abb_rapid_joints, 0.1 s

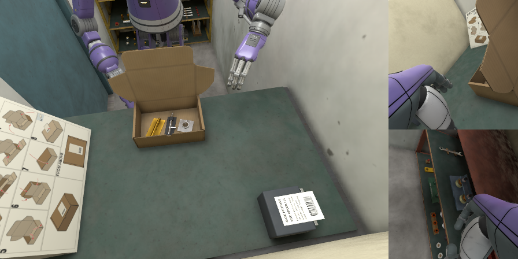R joints 22 25 -53 82 17 -45 -15, 310 -102 630, 0 -33 -94, 50 82 -29, 16, tips 17 25 106, 17 69 108, 6 44 74, -10 40 66. L joints 4 52 34 110 78 -70 -23, 418 418 1046, 23 -9 -97, -90 35 -25, 96, tips 15 12 123, 21 -106 124, 4 -106 126, -13 -107 122. Torso joints 501. Base. Camera 959 355 1557, -52 -9 -85, -13 99 -3
T_ROB_R: MoveAbsJ [22.4,25.0,-52.9,81.8,17.4,-44.9,-15.3], vmax, fine, tool0;
T_ROB_R: g_MoveTo 15.9;
T_ROB_R: Set_thumb [17.1,25.3,106.4];
T_ROB_R: Set_index [17.0,68.8,108.1];
T_ROB_R: Set_middle [6.4,43.7,73.8];
T_ROB_R: Set_ring [-10.3,39.8,66.2];
T_ROB_L: MoveAbsJ [4.4,51.9,33.7,110.4,77.9,-69.7,-23.2], vmax, fine, tool0;
T_ROB_L: g_MoveTo 96.0;
T_ROB_L: Set_thumb [15.3,11.9,123.1];
T_ROB_L: Set_index [20.9,-106.0,124.1];
T_ROB_L: Set_middle [4.1,-106.5,125.6];
T_ROB_L: Set_ring [-12.5,-106.7,121.7];
Set_torso [501.0];
Set_base [0.0,0.0,0.0];

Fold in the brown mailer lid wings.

T_ROB_R: g_MoveTo 30.1;
T_ROB_R: Set_thumb [18.0,11.8,120.1];
T_ROB_R: Set_index [16.9,85.4,122.4];
T_ROB_R: Set_middle [4.9,50.2,98.5];
T_ROB_R: Set_ring [-10.8,40.8,83.2];
T_ROB_L: Set_thumb [15.5,12.2,122.3];
T_ROB_L: Set_index [20.9,-105.9,124.1];
T_ROB_L: Set_middle [4.2,-105.6,124.8];
T_ROB_L: Set_ring [-12.5,-106.9,121.6];
Set_base [0.1,0.1,0.0];
